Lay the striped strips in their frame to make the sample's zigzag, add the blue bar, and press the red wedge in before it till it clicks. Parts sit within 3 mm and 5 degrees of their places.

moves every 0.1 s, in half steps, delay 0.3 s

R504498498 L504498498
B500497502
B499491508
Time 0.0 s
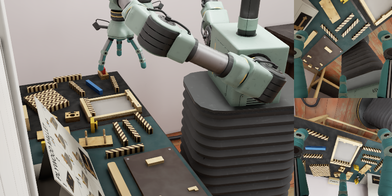C529 R496634636500600500515500401142t500418647i571541647m429541647e555566675 L477626545500600500484500599142t500582647i571459647m429459647e508582484

B497481517
R502498504 B496471526
B496462534
B495454540
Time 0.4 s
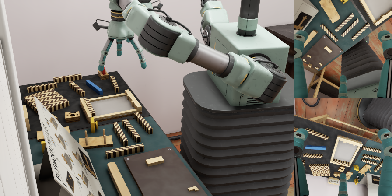C529 R495633636500600500517500401142t500418647i571541647m429541647e553566676 L477626545500600500483500599142t500582647i571459647m429459647e509582484

L499498504 B494448546
B494443551
B495439554
B494437555
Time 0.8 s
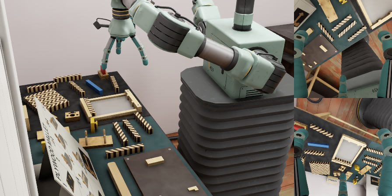C529 R486633643500600500527500404142t500418647i571541647m429541647e542566687 L478626551500600500473500596142t500582647i571459647m429459647e515582492

B494437556
B494439555
B495441552
B495446548
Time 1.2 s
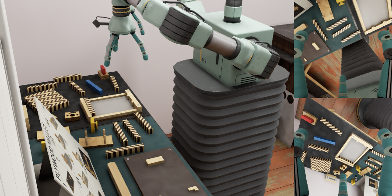C529 R471634651500600500541500409142t500418647i571541647m429541647e520566703 L477626559500600500459500591142t500582647i571459647m429459647e523582506

B495452543
B495459537
B496467529
B497476521
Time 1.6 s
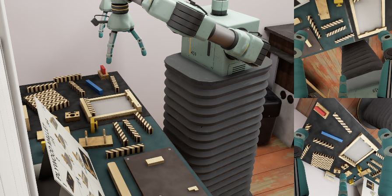C529 R456634657500600500554500416142t500418647i571541647m429541647e496566715 L476626566500600500446500584142t500582647i571459647m429459647e529582520

B498486512
hold
hold
hold
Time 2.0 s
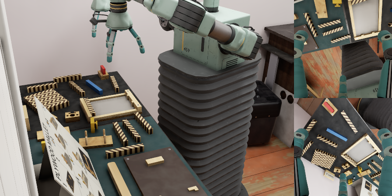C529 R448634659500600500561500420142t500418647i571541647m429541647e481566720 L474626570500600500439500580142t500582647i571459647m429459647e532582529

hold
hold
hold
hold
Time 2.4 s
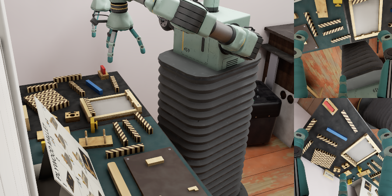C529 R448633658500600500561500421142t500418647i571541647m429541647e480566721 L475626569500600500439500579142t500582647i571459647m429459647e532582530

hold
hold
Rt500499499i501501499m499501499
Rt500493496i507504496m493504496
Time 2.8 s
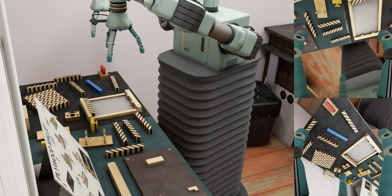C529 R448634659500600500561500421142t500418647i571541647m429541647e480566721 L474626570500600500439500579142t500582647i571459647m429459647e531582531

Rt500483490i515509491m485509491
Rt500477484i521512485m479512485
Rt500480484i518510485m482510485
Rt500489490
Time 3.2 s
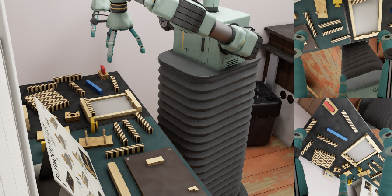C529 R448634658500600500561500421142t500414644i574543645m426543645e480566721 L475626570500600500439500579142t500582647i571459647m429459647e531582531

hold
hold
hold
R502498501i503502498m497502498
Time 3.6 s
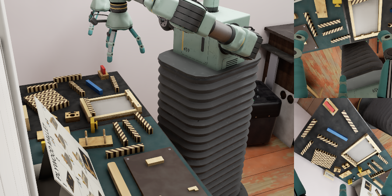C529 R448634659500600500561500421142t500391627i593554630m407554630e480566721 L474626570500600500439500579142t500582647i571459647m429459647e531582531

R500496503
R496496509497500500500
R489496517494502501500
R481496525492502501500
R473496535489502502500
R466496545488502503500
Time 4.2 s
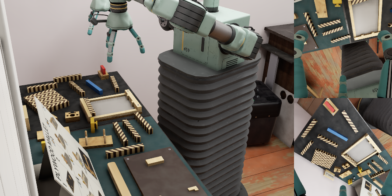C529 R448634659500600500561500421142t500391627i596555628m404555628e480566721 L474626570500600500439500579142t500582647i571459647m429459647e531582531

R462500554485502503500
R457506560482502504500
R453514565480500503500
R451524568479498501500
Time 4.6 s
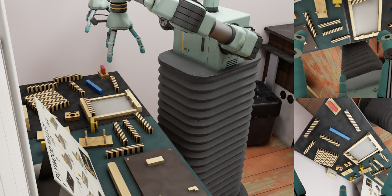C529 R444633663499600494560496420142t500391627i596555629m404555629e482571727 L475626570500600500439500579142t500582647i571459647m429459647e531582531

R451534568479496501500e501582551
R450544565479492501500e496592548
R451556558479490501500e488602542
R450566550479486501500e480604530
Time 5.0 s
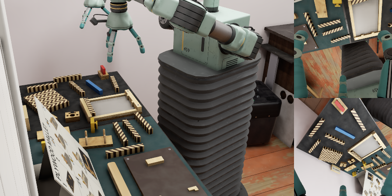C529 R436635673498599484560488421142t500391627i596555629m404555629e484580735 L475626570500600500439500579142t500582647i571459647m429459647e531582531

R449574537480482500500e470610520
R452580524482478501500e464606508
R453586509484474501500e454604495
R455586493486470502500e449596484
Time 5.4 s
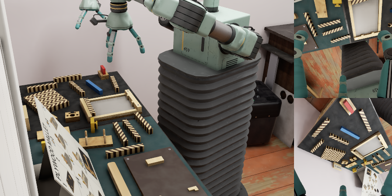C529 R428643682498596472563479425142t500391627i596555629m404555629e484595743 L475626570500600500439500579142t500582647i571459647m429459647e531582530

R453582479489466502500e442590474
R454576468492464504500e435580463
R457568457494462505500
R459560451497460508500
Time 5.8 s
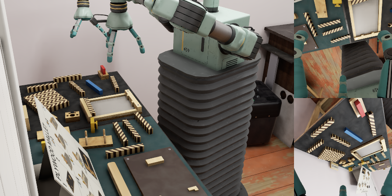C529 R421656685503593463572473436142t500391627i596555629m404555629e479610744 L474626570500600500439500579142t500582647i571459647m429459647e532582531

R460550450501460508500e435546440 Le495502504
R462538448503462510500e436534441 L504498501
R462528448504464511500e439518438
R463518449506464512500e442508438
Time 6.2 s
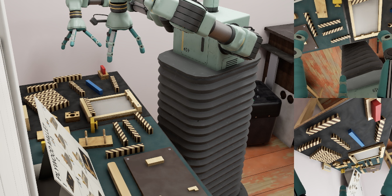C529 R413667679508591460584472453142t500391627i596555629m404555629e469621738 L474626570500600500439500579142t500582647i571459647m429459647e532582530

R466510456507468510500e449500441
R471504463507472510500e457496447 Le496500505
R476498469507476510500e464494455
R480496477507480510500e469492461
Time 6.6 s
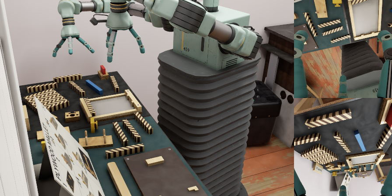C529 R407673672512592463592476470142t500391627i596555629m404555629e461625730 L475626570500600500439500579142t500582647i571459647m429459647e531582530

R485492483507484508500e474492468
R490494487504488505500e481494475
Re486496482
R499496494
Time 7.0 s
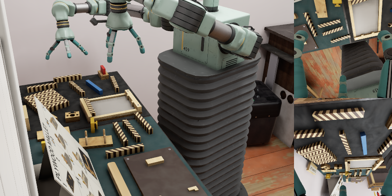C529 R403674667512594469597482482142t500391627i596555629m404555629e455624723 L475626570500600500439500579142t500582647i571459647m429459647e532581530

hold
hold
hold
hold
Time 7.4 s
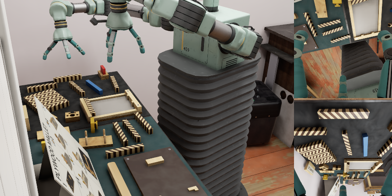C529 R401674666512595471598484487142t500391627i596555629m404555629e454623721 L474626570500600500439500579142t500582647i571459647m429459647e532581530

hold
R506494499
R506492499
R507492500502500501500
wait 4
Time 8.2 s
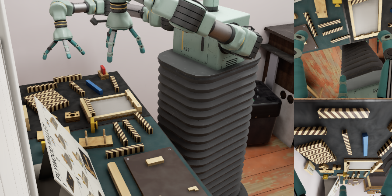C529 R401673666511595471598484487142t500391627i596555629m404555629e454623721 L474626570500600500439500579142t500582647i571459647m429459647e532581530

R503518500t500506505i494496504m506496504 L520498477
R503540500i495497504m505497504 L540498455
R502568501t500506504i491495507m509495507 L563496425
R502582501t500504503i498499501m502499501 L578496404
R503580500t500505504i497498501m503498501 L589498390
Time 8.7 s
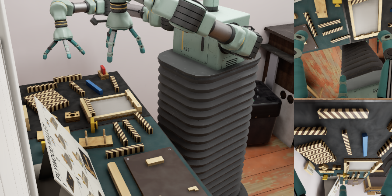C529 R401673666511595471598485487142t500392628i594554630m406554630e454623721 L475626570500600500439500579142t500582647i571459647m429459647e532581530

R504568498t500503503i498499500m502499500 L596498384
R504544498t500503503i497498502m503498502 L597498383e606512427
Rt500509505i487493508m513493508 L597498383
Rt500522510i470483513m530483513 L597498383
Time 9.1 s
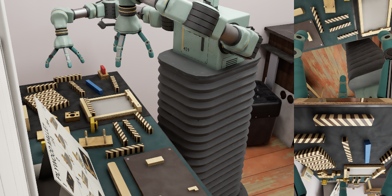C529 R401685666511595472598484487142t500399634i588551634m412551634e454626721 L484626557500600500439500579142t500582647i571459647m429459647e543581519

Rt500504502i495497503m505497503 L597498383
Rt500492496i510506495m490506495 L597498383
L597498383
L597498383
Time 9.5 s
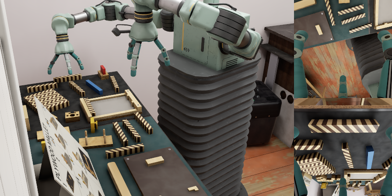C529 R401691666511595471598485487142t500411641i574543642m426543642e454628721 L498626539500600500439500579142t500582647i571459647m429459647e560583508

L595498386
L586498397
L572498412
L551498440
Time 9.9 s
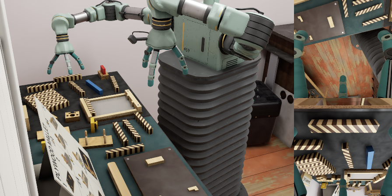C529 R401691666511595471598485487142t500403637i583548638m417548638e454629721 L512626520500600500439500579142t500582647i571459647m429459647e578584501

R503498500
hold
hold
hold
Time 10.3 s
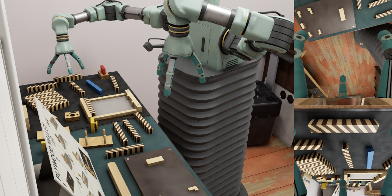C529 R401691666511595471598485487142t500403637i584549637m416549637e454629721 L523626506500600500439499579142t500582647i571459647m429459647e591586499

hold
hold
hold
L504498501
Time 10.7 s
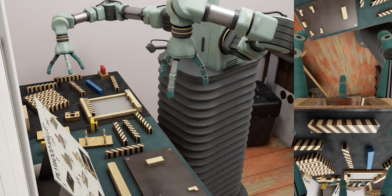C529 R401691665511595471598485487142t500403637i584549637m416549637e454629721 L524626504500600500439500579142t500582647i571459647m429459647e592586499

L506496499
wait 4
R506512495
R509528492t500504503i495497504m505497504
R510540487t500512508i488493508m512493508
R510540487t500512508i488493509m512493509
